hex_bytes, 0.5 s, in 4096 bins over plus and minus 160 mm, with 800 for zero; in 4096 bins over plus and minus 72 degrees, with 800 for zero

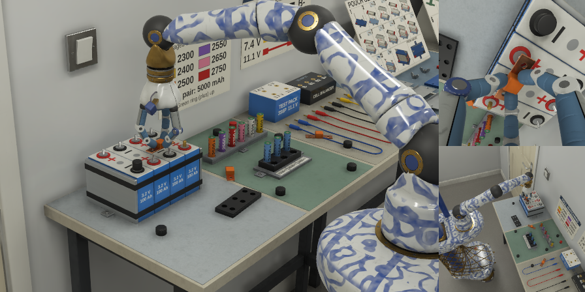R -117 693 1497, 0 100 0, -77 0 63, 17, tips 0 -14 144, 16 8 145, -16 8 145. Base. Camera 853, 1 43 91, 100 -2 0

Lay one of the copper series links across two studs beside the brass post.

7F17ED850800800800FB6800800800800800800800800800800800800
